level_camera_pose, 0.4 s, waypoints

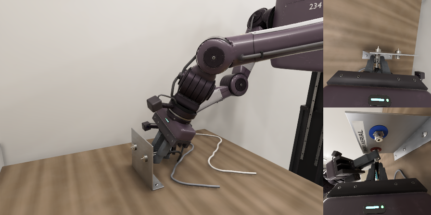R 18 257 518, -14 11 -98, -7 99 13, 10. L -11 255 494, -43 89 13, -44 -33 83, 18. Camera 1133, 1 25 97, 100 -2 0
R504564380486511402493599513010 L497564373457589513456467583018

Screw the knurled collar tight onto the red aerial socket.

R504564380485511402493599513000 L497564374463593501454481587032
